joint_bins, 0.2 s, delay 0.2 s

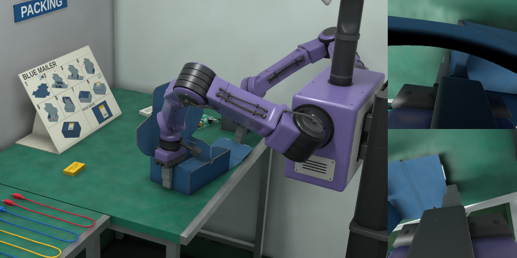R joints 119 62 42 124 -80 -66 87, 440 -244 28, 17 8 -98, -16 -98 -10, 0. L joints 120 22 36 99 -47 -57 61, 499 144 20, 1 0 -100, -14 -99 0, 13. Torso joints 706. Base. Camera -329 1572 929, 43 -81 -40, -88 -48 4

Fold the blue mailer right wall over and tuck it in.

129 129 137 120 166 125 104 41 128 128 128 128 128 128 128 27 128 128 128 128
